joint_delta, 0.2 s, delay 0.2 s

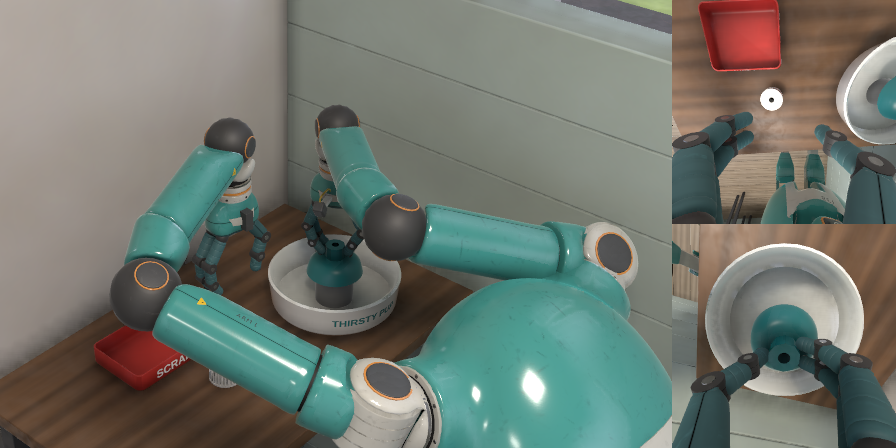R joints 159 -25 129 95 73 89 120, 523 -115 122, 0 -1 -100, 89 45 -1, 29, tips 0 -24 146, 12 21 147, -12 22 146. L joints 130 62 -72 97 -70 101 -24, 499 128 193, 0 0 -100, 0 -100 0, 68, tips 0 43 146, 12 -42 147, -12 -42 147. Torso joints 366. Camera -625 1011 1228, 60 -58 -55, -69 -72 2

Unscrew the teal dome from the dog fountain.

R512509516498489490452481t500520492i500486495m500487495 L500500500500500500500501t500500500i500500500m500500500
